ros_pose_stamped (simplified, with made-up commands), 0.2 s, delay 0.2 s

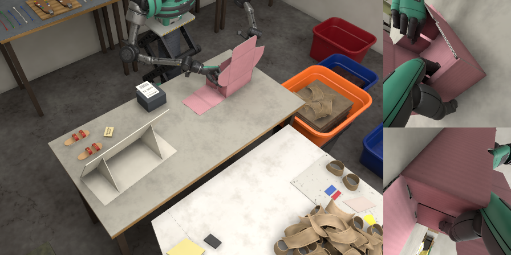R 524 -105 63, 90 -7 -42, 7 100 -2, 0, tips 16 40 124, 17 51 125, 6 45 62, -10 43 56, -22 42 51. L 491 98 35, 14 5 -99, 2 100 5, 36, tips 15 -28 124, 21 -80 125, 4 -78 126, -13 -74 122, -28 -68 109. Base. Camera 1417 -1198 1341, -47 45 -76, 69 72 1
right_pose: {position: {x: 0.5237, y: -0.1050, z: 0.0627}, orientation: {x: 0.025, y: 0.842, z: -0.026, w: 0.538}}
right_gripper: {position: 0.0000}
right_thumb: {thumb_x: 0.0159, thumb_y: 0.0396, thumb_z: 0.1239}
right_index: {index_x: 0.0167, index_y: 0.0510, index_z: 0.1254}
right_middle: {middle_x: 0.0063, middle_y: 0.0446, middle_z: 0.0625}
right_ring: {ring_x: -0.0101, ring_y: 0.0434, ring_z: 0.0557}
right_little: {little_x: -0.0219, little_y: 0.0420, little_z: 0.0510}
left_pose: {position: {x: 0.4911, y: 0.0975, z: 0.0349}, orientation: {x: 0.012, y: 0.997, z: 0.025, w: 0.069}}
left_gripper: {position: 0.0355}
left_thumb: {thumb_x: 0.0149, thumb_y: -0.0280, thumb_z: 0.1244}
left_index: {index_x: 0.0210, index_y: -0.0795, index_z: 0.1254}
left_middle: {middle_x: 0.0041, middle_y: -0.0776, middle_z: 0.1258}
left_ring: {ring_x: -0.0127, ring_y: -0.0740, ring_z: 0.1219}
left_little: {little_x: -0.0278, little_y: -0.0679, little_z: 0.1095}
base: {forward: 0.0000, left: 0.0000, turn_left: 0.000}

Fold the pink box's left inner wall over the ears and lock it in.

right_pose: {position: {x: 0.5243, y: -0.1059, z: 0.0539}, orientation: {x: 0.024, y: 0.831, z: -0.027, w: 0.556}}
right_thumb: {thumb_x: 0.0193, thumb_y: 0.0695, thumb_z: 0.1089}
right_index: {index_x: 0.0237, index_y: 0.0210, index_z: 0.1085}
right_middle: {middle_x: 0.0063, middle_y: 0.0444, middle_z: 0.0626}
right_ring: {ring_x: -0.0104, ring_y: 0.0428, ring_z: 0.0559}
right_little: {little_x: -0.0213, little_y: 0.0412, little_z: 0.0515}
left_pose: {position: {x: 0.4926, y: 0.0990, z: 0.0336}, orientation: {x: 0.010, y: 0.997, z: 0.025, w: 0.068}}
left_gripper: {position: 0.0306}
left_thumb: {thumb_x: 0.0150, thumb_y: -0.0334, thumb_z: 0.1244}
left_index: {index_x: 0.0210, index_y: -0.0797, index_z: 0.1254}
left_middle: {middle_x: 0.0041, middle_y: -0.0773, middle_z: 0.1257}
left_ring: {ring_x: -0.0126, ring_y: -0.0735, ring_z: 0.1217}
left_little: {little_x: -0.0269, little_y: -0.0688, little_z: 0.1093}
base: {forward: -0.0001, left: 0.0001, turn_left: 0.000}
